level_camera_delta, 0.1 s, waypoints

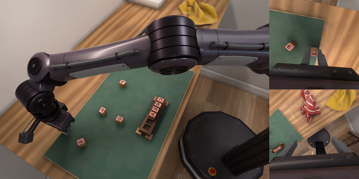R 302 263 698, 0 100 0, 85 0 53, 110. L -240 562 231, 0 100 0, -92 0 40, 21. Base. Camera 604, 0 82 58, 100 0 0

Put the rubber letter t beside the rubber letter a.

R501500501500500500500 L518462502500501500491 B500500500
